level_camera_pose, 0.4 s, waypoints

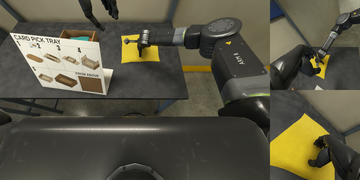R 37 559 548, 0 100 1, -4 0 100, 60, tips 15 9 124, 21 84 125, 4 84 125, -13 85 121, -28 87 109. L -91 212 343, 31 95 4, -71 26 -65, 44, tips 15 -18 124, 21 -76 126, 4 -76 125, -13 -77 121, -27 -79 110. Base. Head 0 66. Camera 574, 0 92 39, 100 0 0
R509640387500600501496500600060t500500500i500500500m500500500r500500500l500500500 L477553336531595504429526435044t500500500i500500500m500500500r500500500l500500500 B500500500 E500500

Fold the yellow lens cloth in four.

R509641387501600500496500600061t500499500 B476488500
